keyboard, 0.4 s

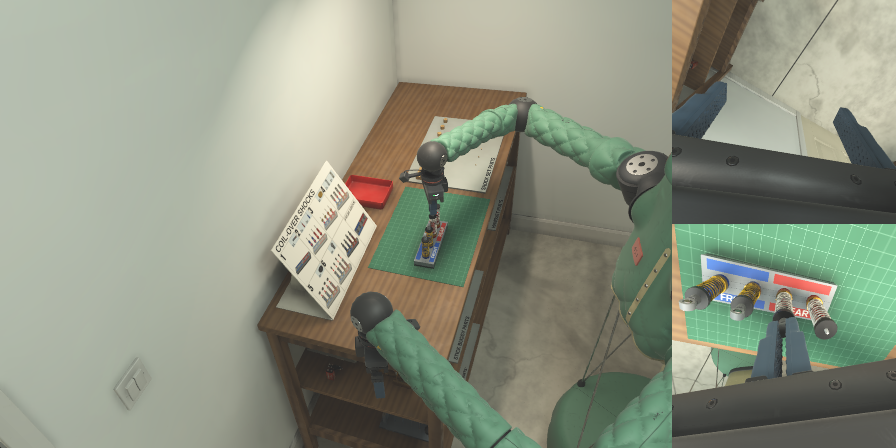R 150 1256 1395, 0 100 0, -8 0 100, 6. L -46 1165 763, 0 100 0, -3 0 -100, 110. Base. Camera 1395, -8 67 73, 99 12 0

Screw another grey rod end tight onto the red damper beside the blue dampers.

R> e48 x6
